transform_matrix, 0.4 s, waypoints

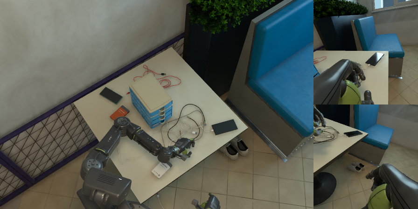R 454 -173 63, -5 42 -91, 99 14 1, 60, tips 15 -6 124, 15 95 127, 7 43 74, -10 40 66, -21 39 60. L 564 77 111, 43 -33 -84, -82 -53 -21, 14, tips 17 -26 107, 17 -68 108, 6 -43 74, -10 -40 66, -22 -39 60. Base. Camera 36 -402 1812, 27 43 -86, 82 -57 -2
right matrix: -0.129 0.991 -0.046 0.454 0.897 0.136 0.421 -0.173 0.423 0.012 -0.906 0.063; gripper: 0.060; thumb: 0.015 -0.006 0.124; index: 0.015 0.095 0.127; middle: 0.007 0.043 0.074; ring: -0.010 0.040 0.066; little: -0.021 0.039 0.060
left matrix: 0.374 -0.822 0.430 0.564 -0.780 -0.529 -0.334 0.077 0.502 -0.211 -0.839 0.111; gripper: 0.014; thumb: 0.017 -0.026 0.107; index: 0.017 -0.068 0.108; middle: 0.006 -0.043 0.074; ring: -0.010 -0.040 0.066; little: -0.022 -0.039 0.060
base: 0.000 0.000 0.000

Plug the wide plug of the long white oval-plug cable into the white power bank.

right matrix: -0.129 0.991 -0.046 0.454 0.897 0.136 0.421 -0.173 0.423 0.013 -0.906 0.062; index: 0.015 0.100 0.125
left matrix: 0.640 -0.739 0.212 0.659 -0.706 -0.674 -0.219 0.194 0.304 -0.009 -0.952 0.045; ring: -0.010 -0.041 0.065; little: -0.021 -0.039 0.060
